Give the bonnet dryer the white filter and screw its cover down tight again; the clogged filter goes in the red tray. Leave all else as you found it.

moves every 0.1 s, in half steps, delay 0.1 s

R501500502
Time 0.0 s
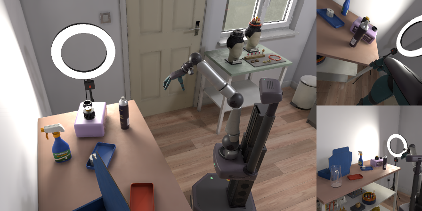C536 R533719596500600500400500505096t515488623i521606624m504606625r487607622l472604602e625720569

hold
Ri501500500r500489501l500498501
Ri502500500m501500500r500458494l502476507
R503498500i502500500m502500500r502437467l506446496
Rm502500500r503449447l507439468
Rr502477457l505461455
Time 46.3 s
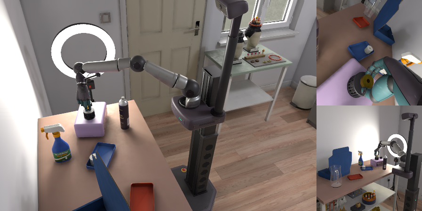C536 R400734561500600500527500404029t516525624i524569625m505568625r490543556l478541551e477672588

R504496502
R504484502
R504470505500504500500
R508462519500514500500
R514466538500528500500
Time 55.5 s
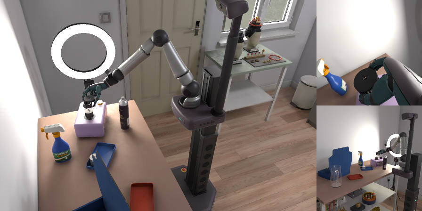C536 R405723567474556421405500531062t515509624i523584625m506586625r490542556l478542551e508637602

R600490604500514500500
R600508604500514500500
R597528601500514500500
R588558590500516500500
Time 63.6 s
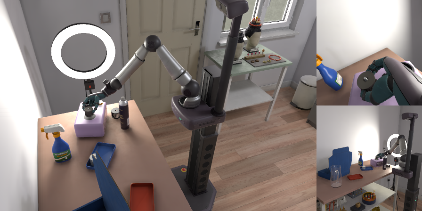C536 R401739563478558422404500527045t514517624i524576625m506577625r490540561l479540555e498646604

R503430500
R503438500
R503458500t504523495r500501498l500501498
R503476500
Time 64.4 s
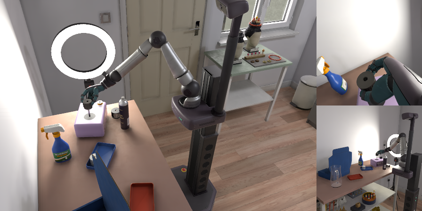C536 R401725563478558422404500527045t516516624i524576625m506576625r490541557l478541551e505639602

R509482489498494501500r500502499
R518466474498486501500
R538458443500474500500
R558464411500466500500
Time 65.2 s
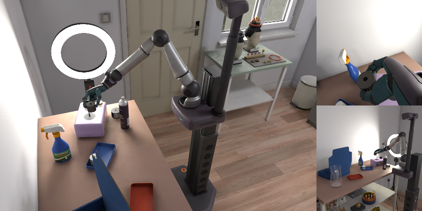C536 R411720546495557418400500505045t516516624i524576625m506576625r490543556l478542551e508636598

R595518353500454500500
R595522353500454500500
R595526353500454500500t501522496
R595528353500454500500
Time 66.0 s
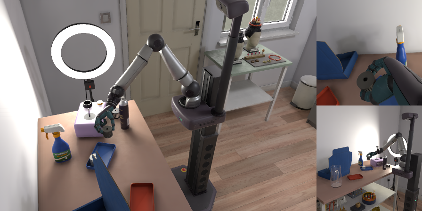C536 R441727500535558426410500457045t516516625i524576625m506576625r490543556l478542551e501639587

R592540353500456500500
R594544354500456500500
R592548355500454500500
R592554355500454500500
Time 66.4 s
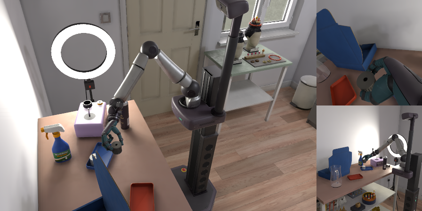C536 R456733477552558437423500436045t516516625i524576625m506576625r490543556l478542551e493646577

R590562359500454500500e462578382
R589572361500454500500e470586376
R584584367498454501500e476600368
R579596377498454501500
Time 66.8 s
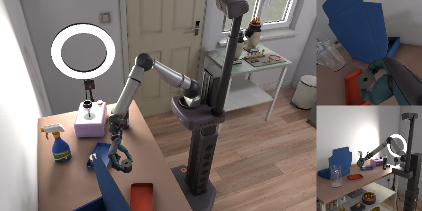C536 R470742455566558452441500419045t516516625i524576625m506576625r490543556l478542551e486657560

R568610397500456500500t500523496
R553616420500460500500
R534602450500468500500
R519582476500478500500
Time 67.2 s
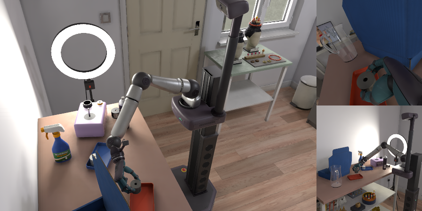C536 R482761436577557472465500406045t514516625i524576625m506576625r490543556l478542551e484681537

R508556493
R503536500t503523495
R501520502
R501508502498500501500
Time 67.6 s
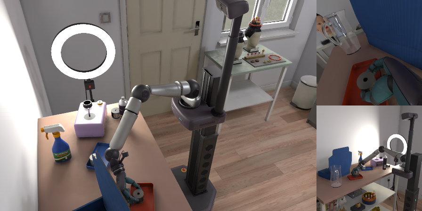C536 R484770434579557477472501404045t514516625i524576625m506576625r490543556l478542551e484688533

hold
hold
hold
hold
Rt499523495m500491498
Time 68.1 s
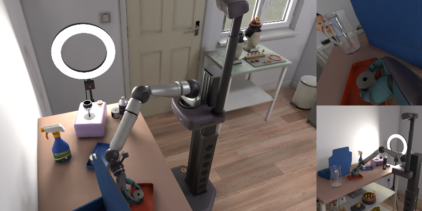C536 R484770434578558477472499404045t517516625i524576625m506576625r490543556l478542551e484689533

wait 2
R501500504t499517497i499491499m500493499
R501496504t500506500i499497500m500498500
R501494504t500499500i500501500m500501500
R498490504t500497500i500503500m500503500
R492474507t500495500i500505500m500505500
R482454510t499484499i500517499m500517499r500498504l500499504
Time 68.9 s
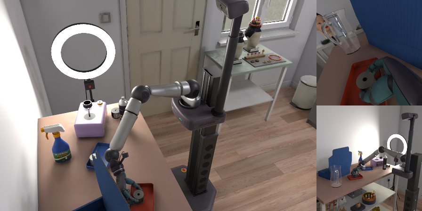C536 R484770434578558477472500404049t516514625i524578626m507578625r490543556l478542551e484688533

R475434514500504500500t499487500i499514500m499514500r500499504l500499503
R469422519501510502500t499492500r500498507l501498506
R457412536503522503500m500502500l500500503
R444408558502534506500r500500504l500500503e506398569
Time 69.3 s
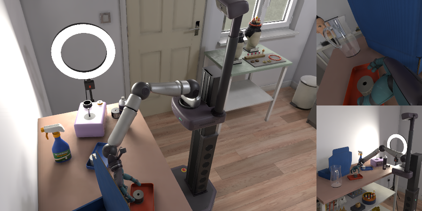C536 R480762435578558476470500404078t515500625i524593626m506593625r490541560l478540554e484683536

R427410587502544506500r500500502l500500502e509388590
R412420610504548507500r500500502e513390602
R404432624505552509500e516402608
R400444633505552509500r500500501l500500501e520414607
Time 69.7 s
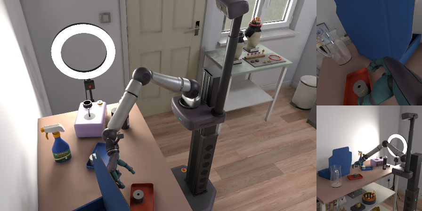C536 R470749445570561462452500412078t515500625i523593626m507593625r490540565l478540558e485666548

R400456638507552508500r500500501
R400462641507552508500
R400470641508550506500l501499501
R400474641508550506500
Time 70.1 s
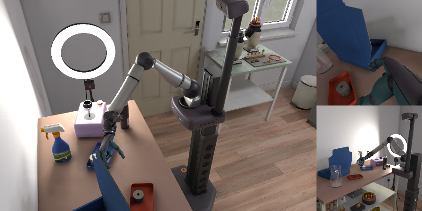C536 R453741465554565446429500430078t515500625i523593626m507593625r490540566l478540559e488653565

R398480640507550505500
R399488637507552505500e523472557
R399502631508552503500
R404518622508552503500
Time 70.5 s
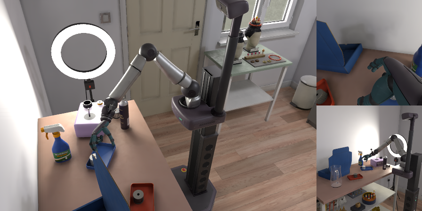C536 R436738486535568436413500451078t515500625i523593626m507593625r490540566l479539560e492647577

R419538596508546503500
R438554569507540502500
R463560537507532502500
R482558513506526500500
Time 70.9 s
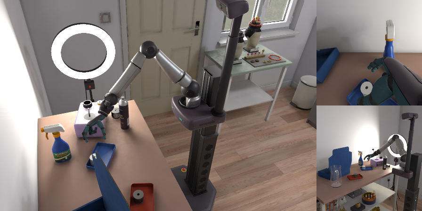C536 R422742502517571432403500476078t515500625i523593626m507593625r490540566l479539560e492648584

R496554495
R503550485503510500500
R503536485
R502520490
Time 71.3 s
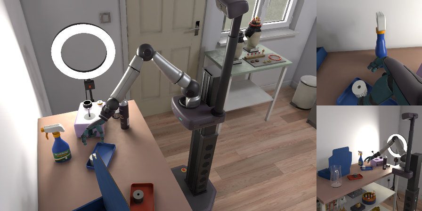C536 R419751503509573432401500486078t515500625i523593626m507593625r490540566l479539560e488652584

hold
hold
hold
hold
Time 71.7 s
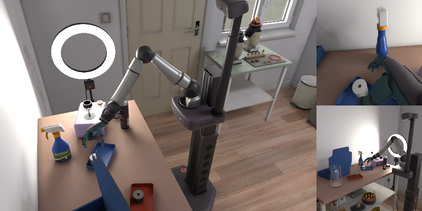C536 R419754502508573432401500488078t515500625i523593626m507593625r490540566l479539560e487653580

R503510495t500503500i500496500m500495501
R504522486
R506542474m500495500
R507554465t500503500i500496500m500496500
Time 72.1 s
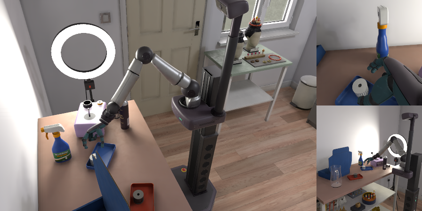C536 R419756501508573433401500488072t515503625i523590626m507589626r490540566l479539560e487653578

R507560462
R507558465t500503500m500499500e478540450
R505548472t500503500e482534460
R506536479t500503500i500499500m500498499
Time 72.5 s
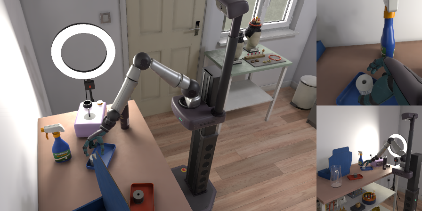C536 R420765495509573433401500487066t515506625i523586626m507586626r490540566l479539560e484658570

Rm499500500
R503510495t500505500i500497500m500497500r500500499l500500499
Rt500499500i500501500m500501501r500499500l500501500
Rt500499500i500501500r499500500l500500501
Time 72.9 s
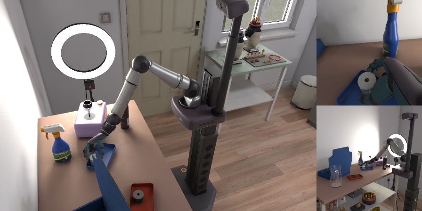C536 R420768493508573432401500488060t515510625i523585626m507584625r490540566l479539559e482661566

Rr500500501l500500501
Rm499503500
Rt500503499i500496499m499496500
R503502500500498497500m499495500
R503504500500496497500t500504500i500495500
R504504502t500505500i500495500m500495500
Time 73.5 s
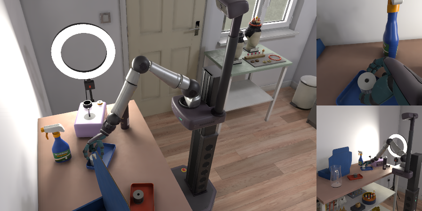C536 R420769493508573432401499487057t515511624i523582625m507582625r490540567l479539560e482661566

R504504502502494499500t500505500i500495500m500495500
Rt500504500i500495500
R501500502500494500500t500504500i500496500m499496500
Rt499500500i500501500m499500500
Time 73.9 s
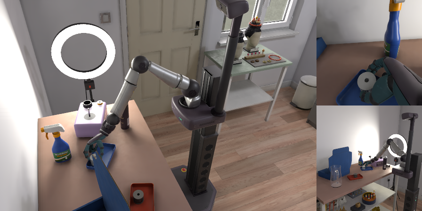C536 R420769493510574433401500485048t516514624i523577625m507578625r490540567l479539560e481662568

R503500503499496498500t500508499i500497500m499497500r500500498l500500499
R503500503499496498500t501518497i500493499m499493498r500500497l501500497
R503498503500496500500t501524496i499489499m500490498
R501484502t501522496i499489498r500500497l501501497
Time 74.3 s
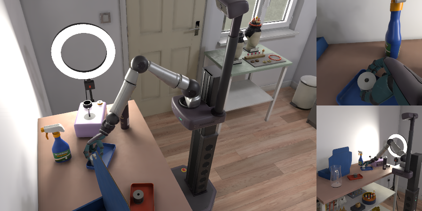C536 R420769493512573433402500482046t515516624i524577625m506577625r490540564l479539558e481663570

R501468502500498500500t501523495i499487498m500488497r500500497l501500497
R501450502m499487497r500500497
R503444503r500500497l500500498
R503454500
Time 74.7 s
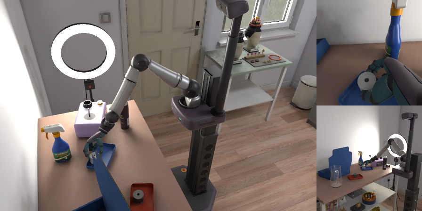C536 R420765493513573433402500481045t515517624i524576625m506576625r490540561l479539555e481662572

Rt502523495m500488497r500501497l500500498
hold
Rl500501498
Rr499501498
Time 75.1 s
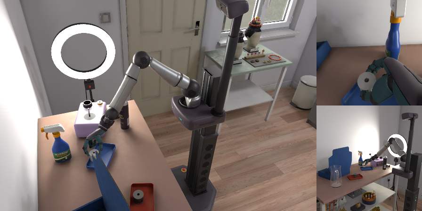C536 R420760493513573433402500481045t515516624i524576625m507576625r491541558l479540553e483658575

hold
hold
Rr500502499l500501499
R503498503
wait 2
R501482510500496500500
R494464521500492500500e500500555
R487444543500486500500e511484553
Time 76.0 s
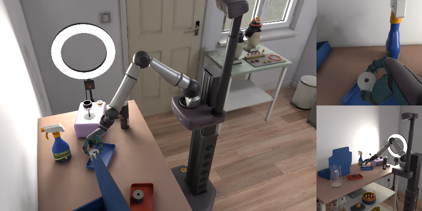C536 R420759493514573433402500480045t515516624i524576625m507576625r490543556l478542551e483658575

R481432561498484501500e523468536
R475424585500482500500e536454514
R470416610500482500500e542448509
R466410632502486499500e544450515
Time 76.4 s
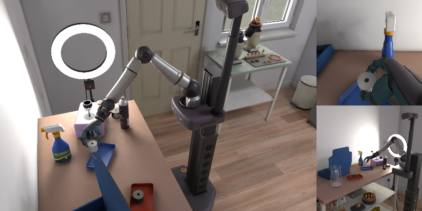C536 R417749502518573434404499472045t515516624i524576625m507576625r490543556l478542551e486654582

R462406649
R461406654502502499500
R458408657502510499500
R459412659500522500500
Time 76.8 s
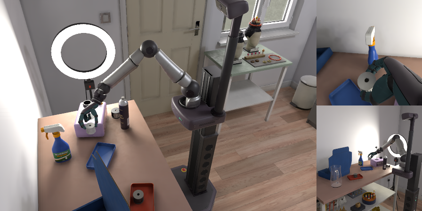C536 R411735525521573435405500469045t515516624i524576625m507576625r490543556l478542551e493647586

R461418660500532500500
R464432655500540500500
R468450644500544500500
R474480617500542500500
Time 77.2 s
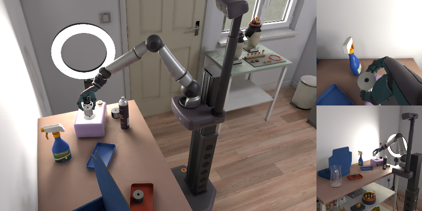C536 R403722552508573433401500488045t515516624i524576625m507576625r490543556l478542551e502640592

R484512582500536500500
R492526549500526500500
R500524524500516500500
R502512509
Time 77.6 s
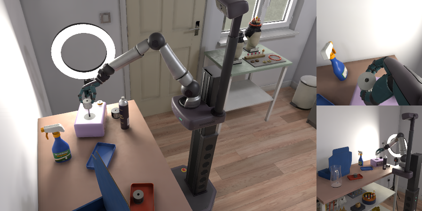C536 R400724562497573432400500504045t515516624i524576625m507576625r490543556l478542551e503639594

Rt503524495i498488498
hold
hold
hold
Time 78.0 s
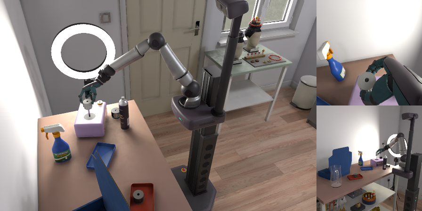C536 R400725563496573432400500506045t516516624i523576625m507576625r490543556l478542551e503639595

hold
R502498499
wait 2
R502500499
R502504499
R502510499
R503518500t501524495m500489497
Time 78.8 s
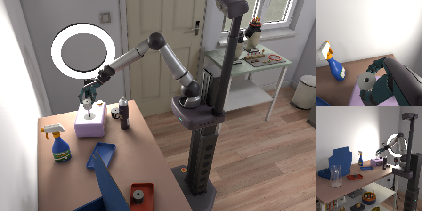C536 R400725562496573432400500506045t516516624i523576625m507576625r490543556l478542551e503639595

R503526500
R503534500
R503540500e480516507
R503544500e478520508
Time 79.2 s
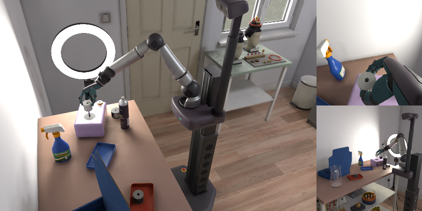C536 R400728562496573432400500506045t516516624i523576625m507576625r490543556l478542551e501641596

R503546500
R503548500
R503548500
R503546500t500524495
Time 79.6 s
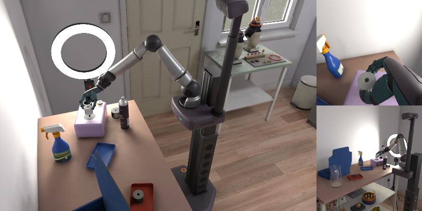C536 R400736562496573432400500506045t516516624i523576625m507576625r490543556l478542551e498644598

R503540500
R503532500
hold
hold
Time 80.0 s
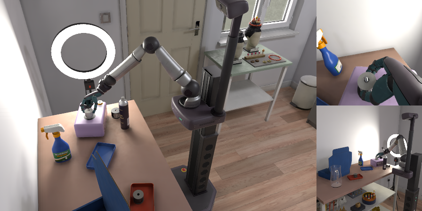C536 R400742562496573432400500506045t515516624i523576625m507576625r490543556l478542551e495648600

hold
R503508500
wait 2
R503502500t500512498i499494499m500494499
R503496500t499500500i500499500m500499500
R503494500t500498500i500502500m500502500
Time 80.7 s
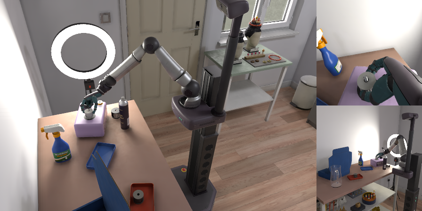C536 R400743562496573432400500506045t516516624i524576625m507576625r490543556l478542551e495648601

R504488499t500496500i500504500m500504500
R506470500t500491500i500511500m500511500r500499502l500499501
R506450500t500479500i500522500m499522500r500497503l501497503
R507432505498504501500t499481500i500520500m499521500r500498506l501498505
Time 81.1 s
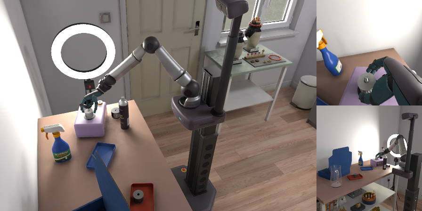C536 R400740562496573432400500506061t516508625i524584626m507584625r490542557l478541551e496647600

R511426509497508500500m499513500r500499504
R528438529496514501500l500500502
R547458549493518501500i500501500r500500502l500500502
R575490581491524502500
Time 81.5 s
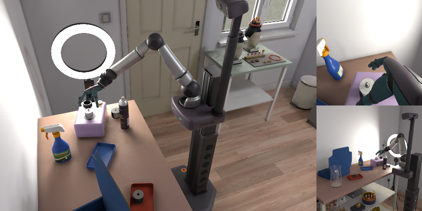C536 R402730564493572431401500511094t515492624i524601625m506601625r490541561l478539556e502641598

R596516602489528502500r500500502e563470546
R609540618487532503500r500500502l500500502e557480551
R614554624487532503500r500500502
R615564622487534503500r500500502
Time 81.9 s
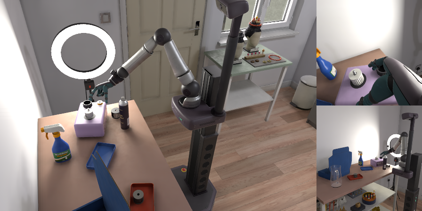C536 R415732580481568429403500526095t515492624i524602625m506601625r490541564l478539558e511636604

R614572621488534505500l501500501
R611578618488534505500
R606582612488534505500
R592582595490530506500
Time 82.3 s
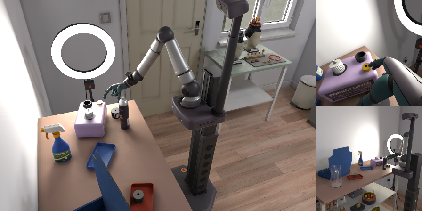C536 R432743599467562429410500543095t515492624i524602625m506601625r490541566l479539559e516636612

R571578571491528505500
R540570534494520505500
R514560504
R499540490
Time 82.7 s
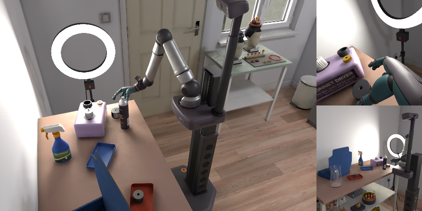C536 R442755610455558432417500555095t515492624i524602625m506601625r490541566l479539559e514643622

hold
hold
hold
hold
R498510491t500505500i500495500m500495500
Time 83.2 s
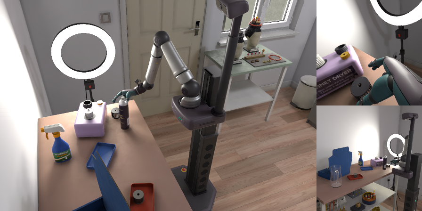C536 R441759608454558433417500556095t515492624i524602625m506601625r490541566l479539559e511647624

R493522485
R486538475t500504500i500496500m500495500e469534510
R481548469t500504500i500496500m500496500e462544511
R479550466t500505501i500498500e458548510
